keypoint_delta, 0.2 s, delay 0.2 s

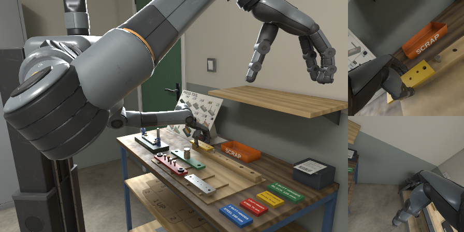R 198 62 484, 0 100 0, 100 0 -9, 96, tips 17 -13 122, 29 106 123, 6 107 125, -18 107 121. L 136 534 1353, 0 100 1, -86 0 -51, 42, tips 17 -17 124, 26 -75 125, 6 -76 125, -15 -76 121. Base. Camera 590, -1 27 96, 100 3 0

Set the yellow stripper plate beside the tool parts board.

R499500499500500500500500500 L500507499496499500504499504t500501500i500499500m500499500r500499500 B500500500
